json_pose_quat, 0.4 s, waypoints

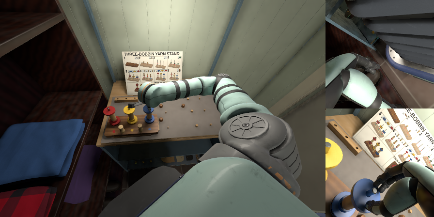R 422 -221 989, 0 0 -100, 87 -50 0, 26, tips 13 21 104, 20 59 105, 5 60 105. L 39 247 466, -25 13 -96, -85 44 28, 81, tips 13 10 103, 18 -89 104, 3 -90 105. Base. Head -36 48. Camera 85 -45 1436, 50 -39 -77, -58 -81 4
{"right": {"position": [0.422, -0.221, 0.989], "rotation": [0.000, -0.866, -0.500, 0.001], "gripper": 0.026, "thumb": [0.013, 0.021, 0.104], "index": [0.020, 0.059, 0.105], "middle": [0.005, 0.060, 0.105]}, "left": {"position": [0.039, 0.247, 0.466], "rotation": [0.075, 0.514, -0.846, -0.122], "gripper": 0.081, "thumb": [0.013, 0.010, 0.103], "index": [0.018, -0.089, 0.104], "middle": [0.003, -0.090, 0.105]}, "base": [0.000, 0.000, 0.000], "head": [-0.621, 0.836]}

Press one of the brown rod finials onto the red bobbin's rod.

{"right": {"position": [0.385, -0.310, 0.883], "rotation": [0.005, -0.868, -0.497, 0.004], "gripper": 0.042, "thumb": [0.013, 0.012, 0.104], "index": [0.020, 0.067, 0.105], "middle": [0.005, 0.067, 0.105]}, "left": {"position": [0.039, 0.246, 0.467]}}
